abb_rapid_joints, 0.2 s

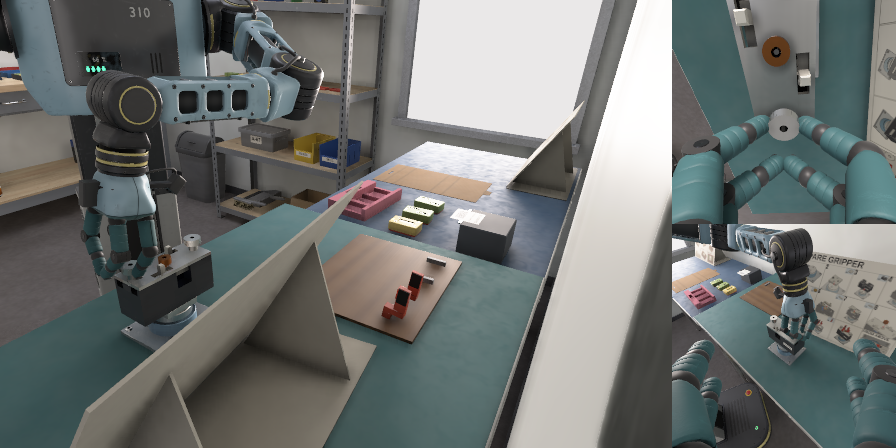R joints -32 50 59 127 -53 90 -137, 325 -302 352, 30 83 -48, 93 -37 -6, 112, tips 19 -66 131, 19 66 131, -19 66 131, -19 -66 131. L joints 71 4 -81 81 -110 82 93, 445 -105 141, 4 -19 -98, 95 30 -2, 19, tips 19 18 131, 19 -18 132, -19 -7 127, -19 7 127. Torso joints 797. Base. Camera 1032 -160 460, -74 52 -42, 56 83 4
T_ROB_R: MoveAbsJ [-32.1,50.3,59.5,127.1,-53.3,90.0,-136.7], vmax, fine, tool0;
T_ROB_R: g_MoveTo 111.7;
T_ROB_R: Set_thumb [18.6,-65.8,131.2];
T_ROB_R: Set_index [18.6,65.7,131.2];
T_ROB_R: Set_middle [-18.6,65.7,131.2];
T_ROB_R: Set_ring [-18.6,-65.7,131.2];
T_ROB_L: MoveAbsJ [70.7,3.6,-81.4,81.0,-109.5,82.5,93.0], vmax, fine, tool0;
T_ROB_L: g_MoveTo 19.3;
T_ROB_L: Set_thumb [18.6,17.5,130.8];
T_ROB_L: Set_index [18.6,-18.0,131.5];
T_ROB_L: Set_middle [-18.6,-6.8,127.3];
T_ROB_L: Set_ring [-18.6,6.8,127.0];
Set_torso [797.0];
Set_base [0.0,0.0,0.0];

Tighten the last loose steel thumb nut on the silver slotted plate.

T_ROB_L: MoveAbsJ [72.2,2.2,-82.2,76.4,-101.3,83.7,53.8], vmax, fine, tool0;
T_ROB_L: g_MoveTo 4.8;
T_ROB_L: Set_thumb [18.5,8.8,127.7];
T_ROB_L: Set_index [18.6,-3.6,126.0];
T_ROB_L: Set_middle [-18.6,-4.4,126.2];
T_ROB_L: Set_ring [-18.6,4.5,125.8];
